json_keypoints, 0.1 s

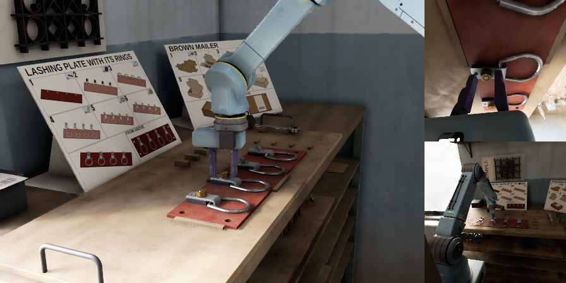R 619 -48 867, 0 -1 -100, -99 -17 0, 32. Base. Camera 256 816 1187, 41 -87 -26, -91 -42 -2
{"arm": {"points": [618.9, -46.9, 987.5, 644.4, -43.2, 867.4, 593.1, -52.1, 867.5]}, "base": [0.0, 0.0, 0.000]}

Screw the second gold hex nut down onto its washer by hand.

{"arm": {"points": [624.7, -51.1, 987.4, 645.2, -35.6, 867.4, 603.7, -67.1, 867.5]}, "base": [0.1, 0.0, 0.000]}
